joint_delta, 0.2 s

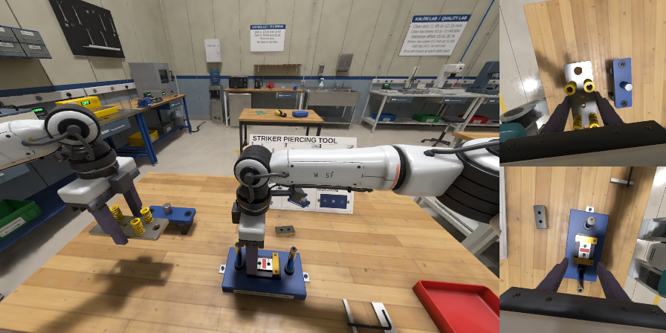R joints 100 8 -98 92 -80 83 -8, 413 28 92, 0 0 -100, -100 -2 0, 70. L joints 102 69 -88 111 -81 100 -45, 406 333 159, 0 0 -100, 100 2 0, 58. Torso joints 387. Base. Camera 160 10 500, 86 9 -51, 11 -99 0

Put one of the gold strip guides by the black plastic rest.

R498503498505496495502500 L503498502499502503501490 B500500500
